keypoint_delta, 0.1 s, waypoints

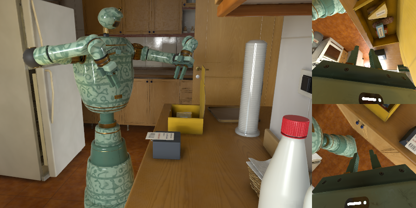R -194 193 1108, 33 88 34, 71 0 -70, 32. L 129 188 1336, -33 88 -33, 71 0 -70, 32. Base. Camera 451, 0 25 97, 100 0 0

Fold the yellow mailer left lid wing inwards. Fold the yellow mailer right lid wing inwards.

R500499501501502498501501498 L501499500499501501499500501 B518461570
